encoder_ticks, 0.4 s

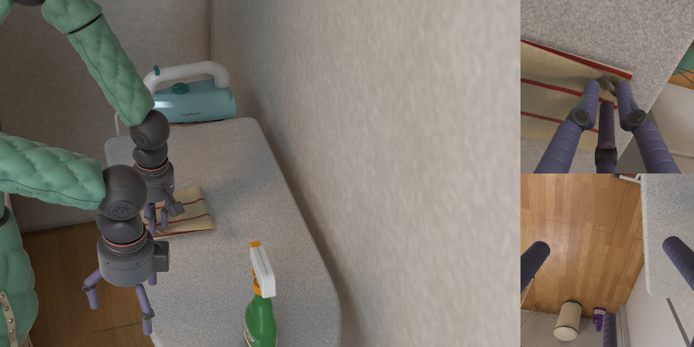R joints -30 27 14 87 -20 63 40, 494 32 1106, 0 0 -100, 0 100 0, 102. L joints 35 -21 59 104 -33 30 173, 298 374 909, 0 0 -100, 0 -100 0, 19. Torso joints 261. Camera 1072 -661 2155, -35 67 -65, 88 48 3
1712,2353,2213,3041,1825,2766,2505,102,2447,1812,2719,3227,1669,2392,4013,19,261

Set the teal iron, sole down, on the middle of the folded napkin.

1712,2352,2213,3041,1825,2766,2505,102,2452,1788,2683,3250,1700,2421,3969,37,261
